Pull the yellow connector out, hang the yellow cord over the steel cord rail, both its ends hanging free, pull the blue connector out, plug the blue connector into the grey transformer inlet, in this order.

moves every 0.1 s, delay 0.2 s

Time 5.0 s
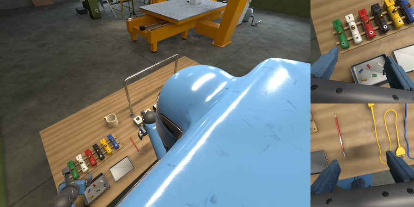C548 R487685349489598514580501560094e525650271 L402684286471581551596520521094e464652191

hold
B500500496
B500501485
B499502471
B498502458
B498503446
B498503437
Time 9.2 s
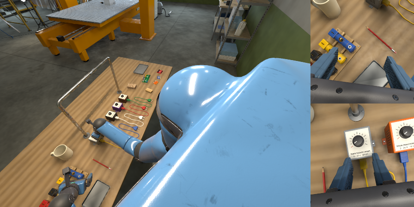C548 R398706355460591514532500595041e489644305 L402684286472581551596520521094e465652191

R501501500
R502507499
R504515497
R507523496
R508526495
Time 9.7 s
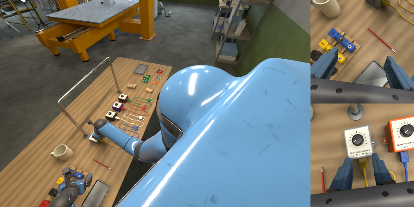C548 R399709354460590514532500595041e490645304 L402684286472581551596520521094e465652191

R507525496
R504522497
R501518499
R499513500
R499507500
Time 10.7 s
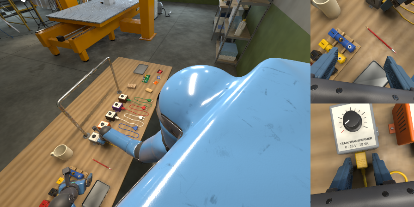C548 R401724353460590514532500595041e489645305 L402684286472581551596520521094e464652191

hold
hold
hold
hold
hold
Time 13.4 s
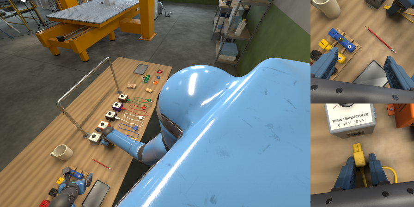C548 R408726351465593512532500595030e492646303 L402684286471581551596520521094e464652191

R502491499
R505482499500500500522
R511478498
R519479497499499500500
R530485496500497500500
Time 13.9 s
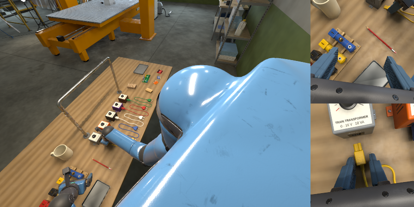C548 R410721350465593512532500595030e497648300 L402684286472581551596520521094e464652191

R540493496500496500500
R546498495500496501500
R548499495500496501500
R548500495500496500500
R547500495500496500500
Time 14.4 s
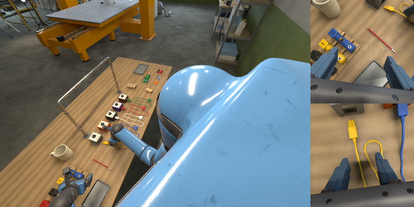C548 R427716348464593510527500596052e510651293 L402684286472581551596520521094e465652191

R544500495500496500500
R541500495500497500500
R531500497500498500500
R521500498500498500500
R510500499
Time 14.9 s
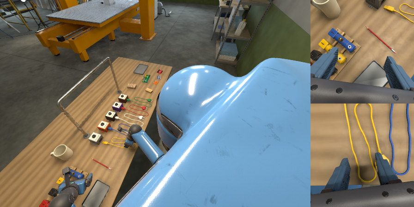C548 R454715346463592507520500598052e525651278 L402684286472581551596520521094e464652191

hold
hold
hold
hold
hold
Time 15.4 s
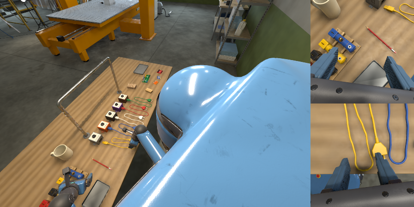C548 R458715345462592507518500598052e525651276 L402684286472581551596520521094e464652191

R501499499
hold
R500500500
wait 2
R496507496500504500468
R493515492500507500500
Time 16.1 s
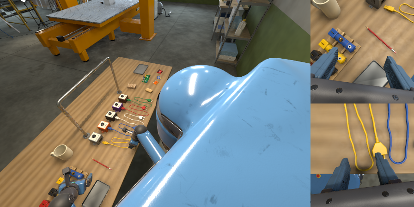C548 R458715345463592507518500598052e525651276 L402684286472581551596520521094e464652191

R492519490500508500500
R492519492501508500500
R495517495501505500500
R499513498
R500507500
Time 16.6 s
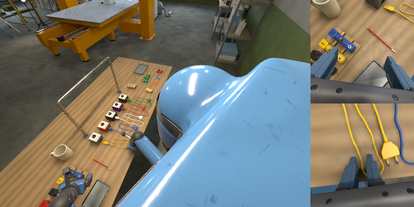C548 R454724341464593512530500595020e527651277 L402684286472581551596520521094e464652191

hold
R500501500
R500501500500500500480
hold
hold
R500501500500500500500
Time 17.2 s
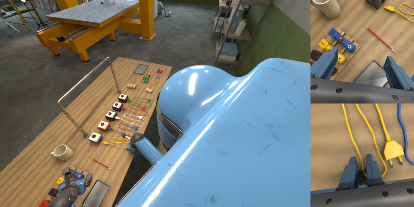C548 R454726341464592512531500595020e527651277 L402684286471581551596520521094e464652191

R500501501
hold
hold
hold
R498491503500500501500
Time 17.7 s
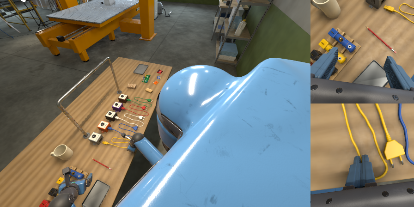C548 R454726341464592512531500595004e527651277 L402684286472581551596520521094e464652191

R496478505501500502500
R493464507501499503500
R491453508501498504500
R489447509501499505500
R489446510501499505500
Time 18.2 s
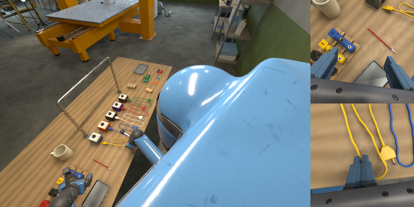C548 R451715343460591512530500595004e527651276 L402684286472581551596520521094e464652191

R489445510501498505500
R489445510502498505500
R488446511502499506500
R488446511501499506500
R488445511501499506500
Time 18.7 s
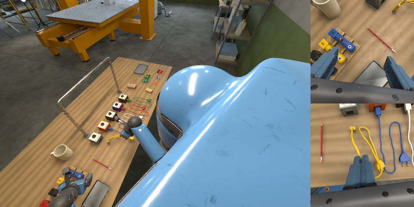C548 R446685348451586514527500596004e524651279 L402684286472581551596520521094e464652191

R487445512502499507500
R486446513502500507500
R486446514502500507500
R485447515502500507500
R484447516502500507500
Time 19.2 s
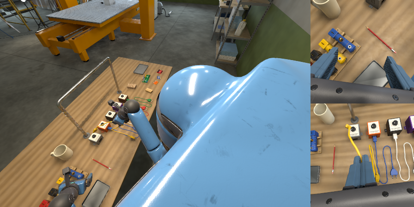C548 R438655355441579516527500596004e515651291 L402684286471581551596520521094e464652191

R484447516502500508500
R484447516502500508500
R483447517503501508500
R483448518503501508500
R482448519502501508500
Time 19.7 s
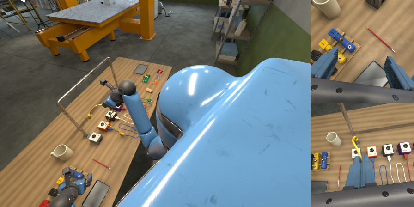C548 R429622365430568520527500596004e499645313 L402684286471581551596520521094e464652191

R482448519502501507500
R482448519502502506500
R481449519502501506500
R479451520503500505500
R476453522503500504500
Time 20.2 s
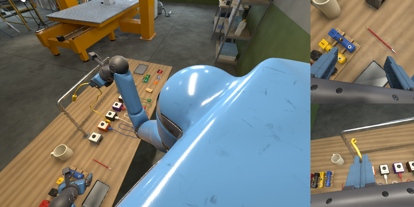C548 R419594375422558524529500596004e485631332 L402684286471581551596520521094e464652191

R471457523502501503500
R467461523501501503500
R462468524500502502500
R458475525499502501500
R454484525499501500500
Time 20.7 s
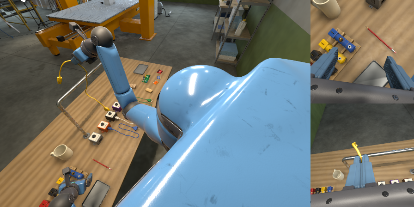C548 R404573387420554526530499595004e474615343 L402684286471581551596520521094e464652191

R452491525499501498500
R451497525500501498500
R451502524500501497500
R453512523499501496500
R457522520499500495500
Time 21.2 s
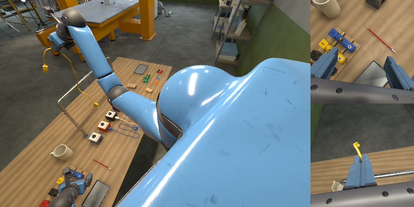C548 R375568402423558525531500595004e459591348 L402684286471581551596520521094e464652191

R468537515498500494500
R480548510498501492500
R490555505498501492500
R497557502498500493500
R501559500498500493500
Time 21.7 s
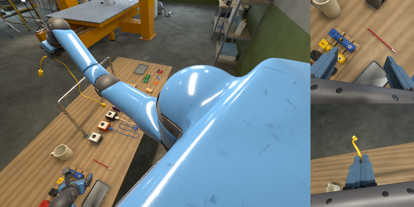C548 R360585409430568523532500595004e454580347 L402684286471581551596520521094e465652191

R501555499498500493500
R501548499498500494500
R501539499499500495500
R501530499499500496500
R501523499499500497500
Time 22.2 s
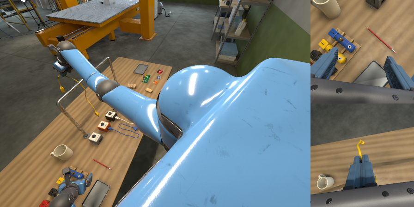C548 R360615409440577520532500595004e454585345 L402684286472581551596520521094e464652191

R501512500
hold
R500499500500500500500
hold
hold
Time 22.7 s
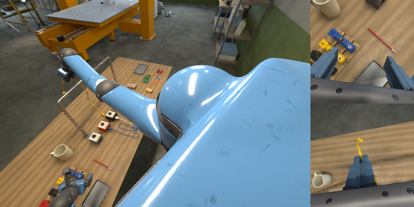C548 R360622409442579519532500595004e453584345 L402684286472581551596520521094e464652191

R500500500
hold
hold
hold
hold
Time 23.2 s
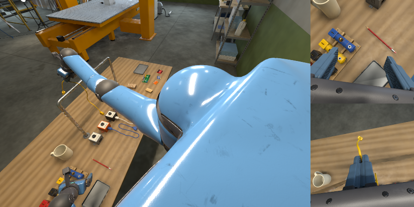C548 R360622409442579519532500595004e453584345 L402684286472581551596520521094e464652191

hold
hold
hold
hold
hold
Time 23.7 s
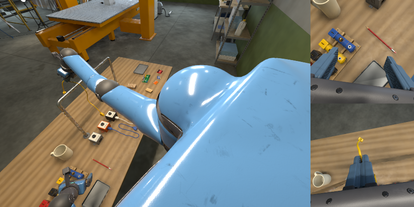C548 R360622409442579519532500595004e453584345 L402684286472581551596520521094e464652191

hold
hold
hold
hold
hold
